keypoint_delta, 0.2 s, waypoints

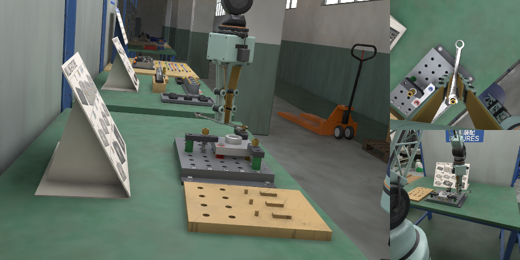R 111 249 1365, 0 100 0, 74 0 68, 18. Camera 351, 2 22 98, 99 -10 0

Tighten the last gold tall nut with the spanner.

R524499516510500518492500482
